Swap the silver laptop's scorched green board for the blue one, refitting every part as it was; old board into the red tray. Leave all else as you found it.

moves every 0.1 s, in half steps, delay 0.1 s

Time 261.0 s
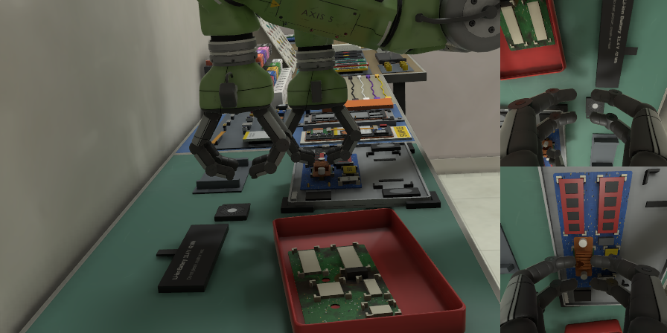C515 R522565492500600491599500489018t518483630i518517630m482517631r482484631e587519537 L493554450500600500401500511018t518517631i518483630m482483630r482517630e569507454

Rt500503500i500495500m500495500r500505500
Rt500503500i500495500m500495500r500505500
Rt500504500i500495500m500495500r500505500
Rt500504500i500495500m500495500r500505500
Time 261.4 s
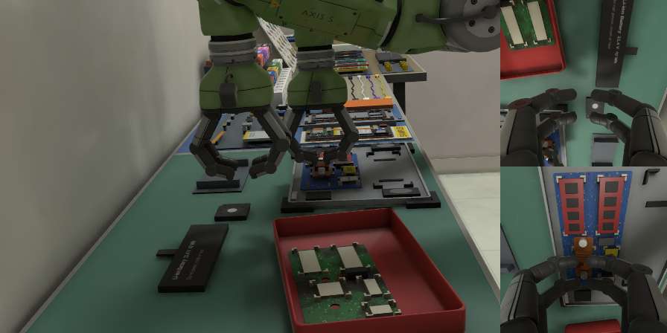C515 R522565492500600491599500489008t518486631i518511630m482511631r482489631e587519537 L493554450500600500401500511018t518517631i518483630m482483630r482517630e569507454

Rt500504500i500495500m500495500r500505500
Rt500504500i500496500m500496500r500504500
Rt500504500i500497500
R501500502498500501500t500505500m500497499
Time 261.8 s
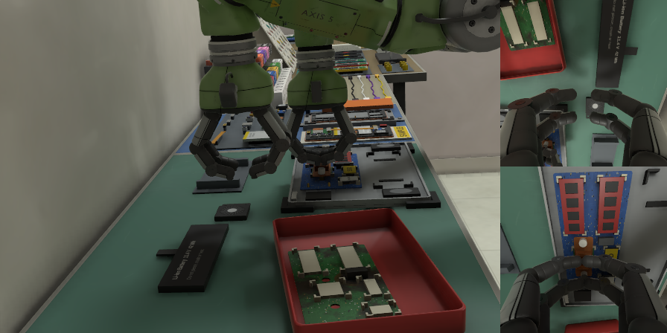C515 R522565492500600491599500489000t518491631i518506631m482507632r482493632e587519537 L493554450500600500401500511018t518517631i518483630m482483630r482517630e569507454

R501506502496500502500t500501499i500497499m500496498r500504498
R503512501t500502498i500495497m500494497r500506497
R503514503i500495497
R506516504t500505498i500492496m500491495r500509495
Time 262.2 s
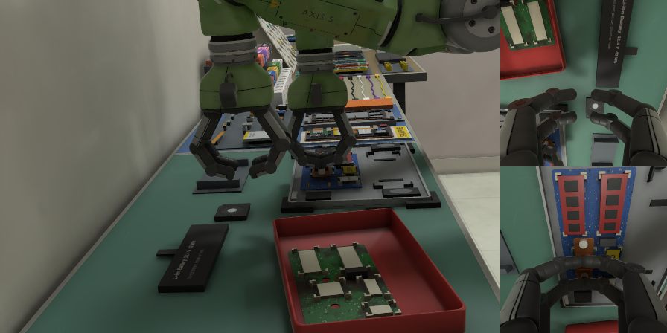C515 R522566492499599490599500489000t518493630i518505630m482506632r482494631e588520537 L493554450500600500401500511018t518517631i518483630m482483630r482517630e569507454

R506520504504500498500t500510494i500484490m500482487r500518487
R506526504510500498500t500516490i500477483m500475479r500525479
R509530505516500497500t500515490i500476483m500474479r500526479
R509534507520500496500
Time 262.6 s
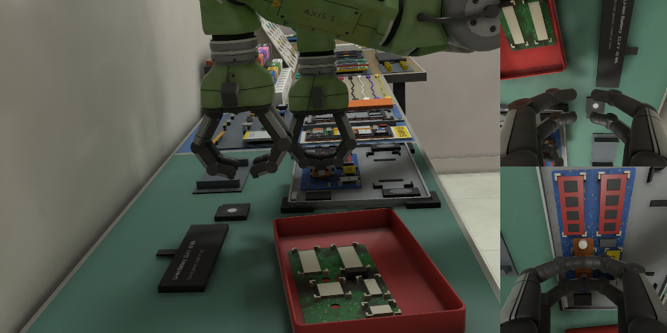C515 R522567492498600495599501489000t518494628i518504628m482506630r482494630e587519536 L494554450500600500401500511018t518517631i518483630m482483630r482517630e569507454

R509538507522500495500m500475481r500525481
R510540509520500496500
R510544509m500476483r500525483
Rm500476484r500525484
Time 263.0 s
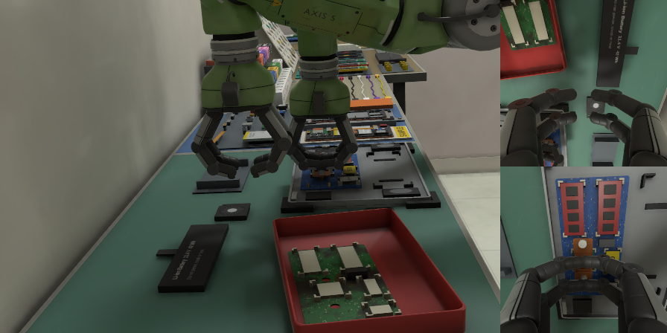C515 R523567492498600506599502489000t518494629i518503629m482505627r482494628e585517532 L494554450500600500401500511018t518517631i518483630m482483630r482517630e569507454

hold
hold
R508532508502500495500
R505520507496500495500
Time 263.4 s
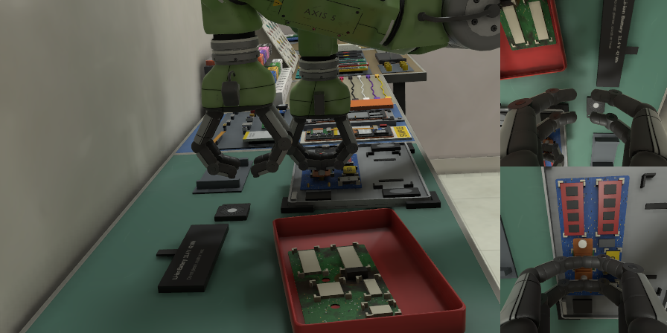C515 R523567492498600505599502489000t518494629i518503629m482505628r482494628e585517532 L494554450500600500401500511018t518517631i518483630m482483630r482517630e569508454

R504510505494500496500
R502498504495500498500r500525483
R502490504
R502484506t500515489m500475481r500524481
